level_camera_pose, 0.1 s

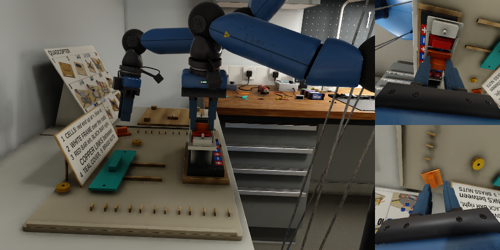R -188 239 883, -15 98 -10, 40 -3 -92, 27. L 39 191 656, 1 99 16, -100 0 3, 31. Base. Camera 312, 1 29 96, 100 -3 0
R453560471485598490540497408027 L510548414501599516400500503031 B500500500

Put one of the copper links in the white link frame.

R451563473484598491546500411027 L510548414501599516400500503000
